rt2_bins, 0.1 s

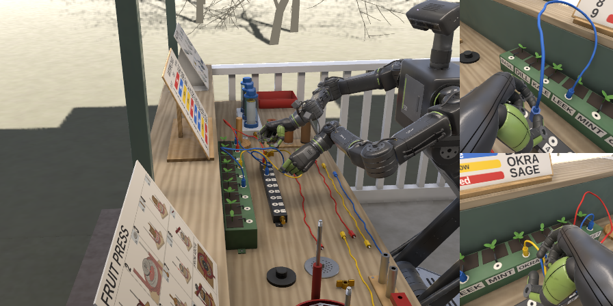R 599 -105 165, 48 42 -77, 73 -68 8, 12, tips 18 28 107, 17 66 108, 7 43 74, -10 40 66, -21 40 60. L 562 55 143, 59 -37 -72, -53 -85 -1, 3, tips 18 -34 107, 18 -58 108, 7 -45 62, -10 -43 55, -22 -42 50. Base. Camera 814 1607 886, -4 -92 -40, -100 5 -2

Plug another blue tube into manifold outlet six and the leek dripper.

0 119 110 127 126 133 132 222 128 128 128 128 128 128 128 128 128 128 128 128 128 128 128 129 110 124 126 123 133 255 128 128 128 128 128 128 128 128 128 128 128 128 128 128 128 128 128 128
